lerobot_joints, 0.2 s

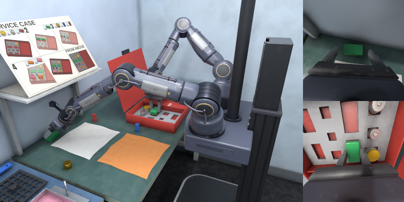R joints -4 50 18 109 -53 43 -27, 416 -70 45, 0 0 -100, 100 1 0, 39. L joints 8 72 -19 45 14 14 -18, 797 359 46, 70 9 -71, 13 -99 0, 95. Torso joints 485. Base. Camera -101 1014 657, 41 -81 -42, -90 -44 -3
{"right_j1.pos": -4.0, "right_j2.pos": 49.8, "right_j3.pos": 18.4, "right_j4.pos": 109.1, "right_j5.pos": -53.3, "right_j6.pos": 43.0, "right_j7.pos": -27.2, "right_grip.pos": 35, "left_j1.pos": 8.0, "left_j2.pos": 72.1, "left_j3.pos": -19.4, "left_j4.pos": 45.4, "left_j5.pos": 13.8, "left_j6.pos": 14.3, "left_j7.pos": -18.2, "left_grip.pos": 87, "t1.pos": 485.2, "forward.pos": 0.0, "left.pos": 0.0, "turn_left.pos": 0.0}

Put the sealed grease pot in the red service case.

{"right_j1.pos": -4.0, "right_j2.pos": 50.2, "right_j3.pos": 18.0, "right_j4.pos": 109.1, "right_j5.pos": -53.7, "right_j6.pos": 42.6, "right_j7.pos": -26.9, "right_grip.pos": 33, "left_j1.pos": 8.0, "left_j2.pos": 72.1, "left_j3.pos": -19.4, "left_j4.pos": 45.4, "left_j5.pos": 13.8, "left_j6.pos": 14.3, "left_j7.pos": -18.2, "left_grip.pos": 87, "t1.pos": 485.2, "forward.pos": 0.0, "left.pos": -0.2, "turn_left.pos": 0.0}
